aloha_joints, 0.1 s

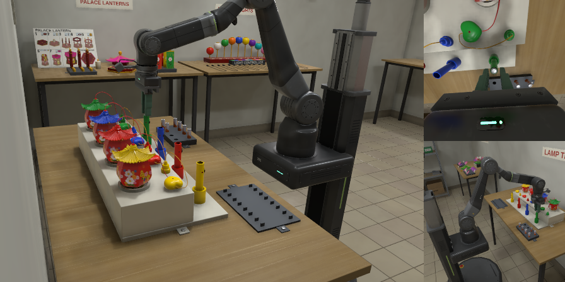R joints 9 38 71 0 70 -7, 597 -152 131, 2 -1 -100, -2 -100 1, 24. Torso joints 365. Base. Camera 977 973 460, -46 -82 -34, -88 48 5
[0.155, 0.656, 1.239, -0.008, 1.227, -0.129, 0.22, 0.365, 0.000, 0.000, 0.000]

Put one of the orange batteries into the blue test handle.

[0.156, 0.649, 1.238, -0.008, 1.235, -0.130, 0.22, 0.365, 0.000, 0.000, 0.000]
